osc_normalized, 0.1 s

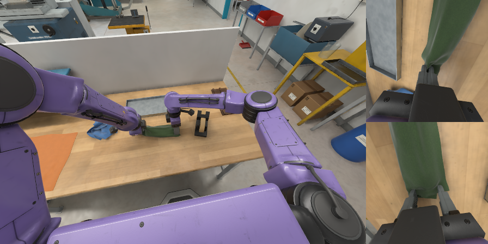R 500 -38 18, -10 -1 -100, 100 1 -10, 50. L 508 152 57, 38 0 -93, -93 -1 -38, 4. Base. Head -10 55. Camera 121 -13 624, 56 -10 -82, -17 -98 0

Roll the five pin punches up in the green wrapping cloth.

[0.000, 0.000, 0.000, 0.000, 0.000, 0.000, -0.06, 0.000, 0.000, 0.000, 0.000, 0.000, 0.000, 1.00, 0.000, 0.000, 0.000, 0.000, 0.000]
